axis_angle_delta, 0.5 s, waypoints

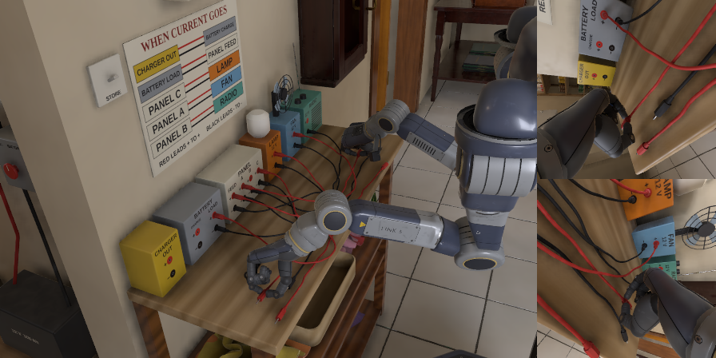R 474 -332 23, 3 -54 -84, 100 7 0, 1, tips 16 33 107, 19 55 110, 7 44 66, -10 40 58, -21 40 53. L 462 298 23, 2 54 -84, -100 5 0, 1, tips 18 -35 106, 18 -58 108, 6 -43 64, -10 -41 57, -22 -41 52. Base. Camera 61 919 757, 43 -74 -52, -88 -46 -7

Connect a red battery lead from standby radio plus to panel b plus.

right position: 0.0 0.0 1.5; rotation: -0.49 0.69 -0.54 0.1; gripper: 0.0; thumb: 0.3 1.1 -0.6; index: 0.3 -1.3 -0.8; middle: 0.0 0.1 -0.4; ring: -0.1 0.2 -0.3; little: 0.0 0.2 -0.2
left position: 0.0 0.1 1.6; rotation: 0.95 0.28 0.17 0.1; gripper: 0.0; thumb: 0.1 -0.8 -0.5; index: 0.2 0.9 -0.5; middle: 0.0 -0.2 -0.2; ring: 0.0 -0.2 -0.1; little: 0.0 -0.1 -0.2
base: 0.0 0.0 0.0
